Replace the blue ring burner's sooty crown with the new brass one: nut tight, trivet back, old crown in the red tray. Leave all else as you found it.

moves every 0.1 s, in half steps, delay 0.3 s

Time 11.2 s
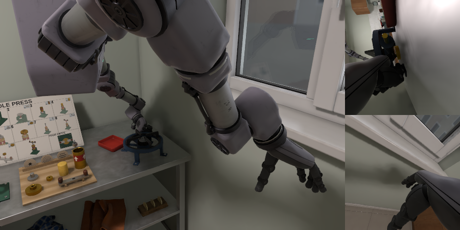C522 R561592377500600500598500518096t515488623i526605624m505606625r484606622l460602603e492491328 L473663577585548479522505597000t532417586i531355594m505460564r489463558l473464555e417577564

L492500520509502496500
L490500520509500496500
L492498520508500494500i500500499
L493496521508500494500i501496495
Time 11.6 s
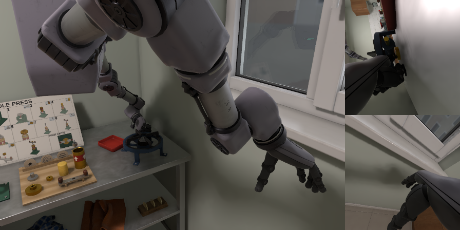C522 R561592377500600500598500518096t515488623i526605624m505606625r484606622l460602603e492491328 L471662580585547478523504597000t532417587i530357598m505460564r489463558l473464555e420576565

L494496519509500496500
L493498517507500496500i500497496
L492500511
L499500507503500496500i500499499
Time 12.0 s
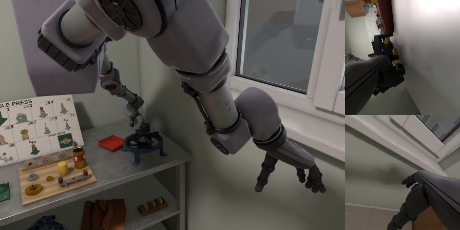C522 R561592377500600500598500518096t515488623i526605624m505606625r484606622l460602603e492491328 L470662584587545481523498597000t532417587i530360601m505460564r489463558l473464555e423575566

L499500503502500499500
hold
hold
hold
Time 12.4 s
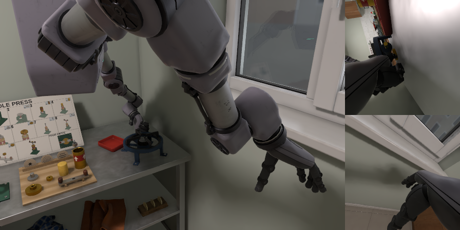C522 R561592377500600500598500518096t515488623i526605624m505606625r484606622l460602603e492491328 L469662586588544483523493597000t532417587i530357597m505460564r489463558l473464555e426574567

hold
L502500499
L503498496498500501500
L502496495
L502496495496500502500
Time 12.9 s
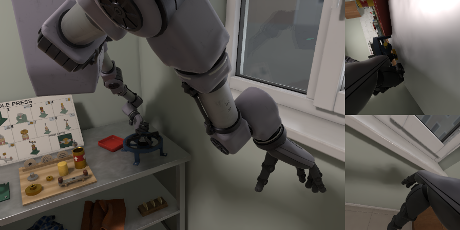C522 R561592377500600500598500518096t515488623i526605624m505606625r484606622l460602603e492491328 L469662586588544483523493597000t532417587i530357597m505460564r489463558l473464555e426574567

L503498492496498502500
L506498490496498502500
L502498490496500502500
L503498492496500502500
